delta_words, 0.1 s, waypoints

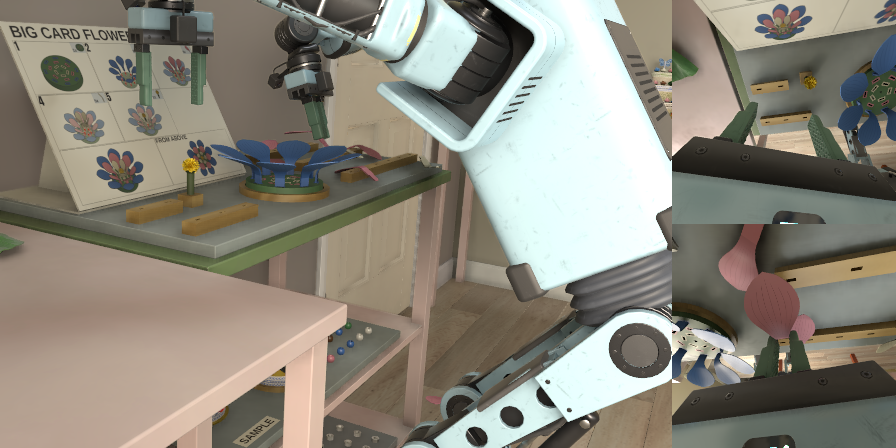R -21 184 1446, 28 93 -23, 43 9 90, 16. L -232 94 1062, 1 100 0, 76 0 65, 71. Base. Camera 1085, 1 25 97, 100 -5 0

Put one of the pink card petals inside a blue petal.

R left 19 up 27 near 46 tipaway 1 ccw 4 tipleft 10 close 2 L away 1 B500500500
